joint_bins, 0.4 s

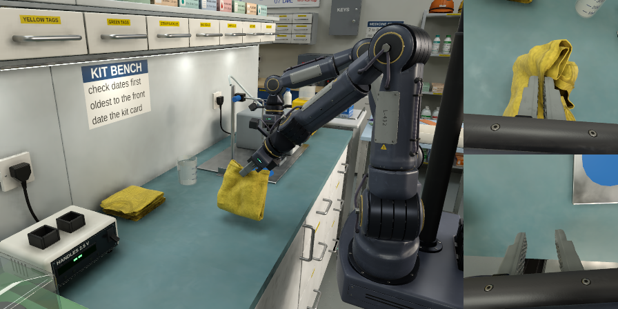R joints -10 26 -7 86 -7 72 4, 484 -195 164, -6 17 -98, 3 -98 -17, 34. L joints -78 28 -57 124 -53 9 77, 472 63 166, 69 -9 -71, 0 -99 13, 6. Torso joints 528. Base. Camera 53 953 567, 44 -84 -33, -89 -46 1

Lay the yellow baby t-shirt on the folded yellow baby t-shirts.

128 128 128 128 128 128 128 79 186 116 178 97 154 143 85 17 128 128 128 128
